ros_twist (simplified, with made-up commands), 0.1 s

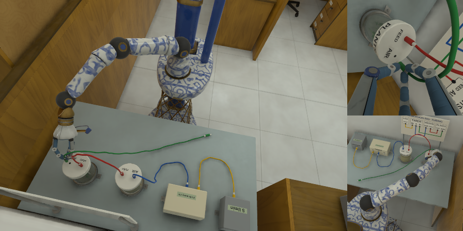R 721 -384 210, 71 6 -70, 70 6 71, 11, tips 0 -21 146, 10 3 146, -9 3 146. Base. Camera 951 82 1102, -52 -4 -85, -19 98 7

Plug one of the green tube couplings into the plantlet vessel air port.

twist: {linear: {x: 0.000, y: 0.000, z: 0.000}, angular: {x: 0.00, y: 0.00, z: 0.00}}
gripper: {position: 0.000}
thumb: {thumb_x: 0.000, thumb_y: 0.000, thumb_z: 0.000}
index: {index_x: 0.000, index_y: 0.000, index_z: 0.000}
middle: {middle_x: 0.000, middle_y: 0.000, middle_z: 0.000}
cmd_vel: {linear: {x: 0.000, y: 0.000}, angular: {z: 0.00}}
